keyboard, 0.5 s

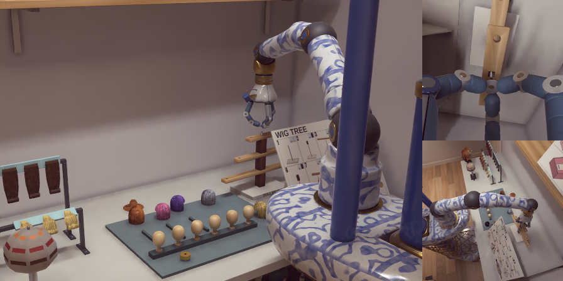R 177 518 1791, 0 100 0, -31 0 95, 14, tips 0 -16 132, 13 7 132, -12 7 132. Base. Camera 747, 0 30 95, 100 -1 0

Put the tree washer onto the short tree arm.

> f21 x14
